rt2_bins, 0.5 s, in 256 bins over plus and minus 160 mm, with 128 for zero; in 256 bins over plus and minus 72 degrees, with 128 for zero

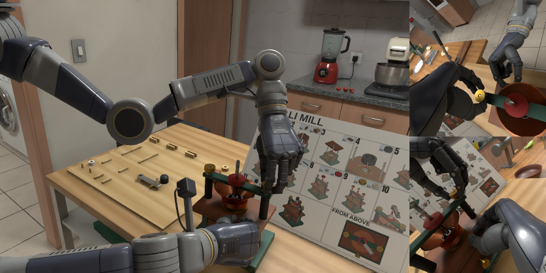R 512 -36 988, 44 80 -41, 88 -48 1, 0, tips 19 34 124, 17 55 124, 6 44 73, -10 40 64, -21 40 58. L 571 -31 1066, 0 -1 -100, 17 98 -1, 20, tips 14 -29 124, 24 -64 125, 6 -64 125, -10 -43 56, -22 -42 51. Base. Camera 270 -473 1392, 31 86 -40, 94 -33 3

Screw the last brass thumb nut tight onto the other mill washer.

0 128 128 128 128 128 128 246 128 128 128 128 128 128 128 128 128 128 128 128 128 128 128 128 128 128 129 128 228 191 128 129 128 128 126 128 128 127 128 128 128 128 128 128 128 128 128 128
